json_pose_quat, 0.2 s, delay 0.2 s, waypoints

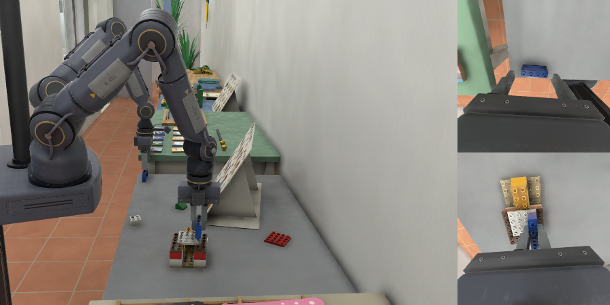R 395 -314 96, 0 -1 -100, 91 -40 1, 15. L 406 326 70, 0 0 -100, -36 -93 0, 78. Base. Camera 16 -1290 619, 41 87 -29, 91 -41 4
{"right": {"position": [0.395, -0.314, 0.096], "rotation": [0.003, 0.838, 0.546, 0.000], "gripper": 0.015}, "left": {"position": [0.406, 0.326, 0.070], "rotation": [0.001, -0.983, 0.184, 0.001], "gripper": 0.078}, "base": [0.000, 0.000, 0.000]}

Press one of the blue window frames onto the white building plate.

{"right": {"position": [0.396, -0.314, 0.085], "rotation": [0.003, 0.839, 0.545, 0.000], "gripper": 0.000}, "left": {"position": [0.402, 0.326, 0.057]}, "base": [0.000, 0.000, 0.001]}
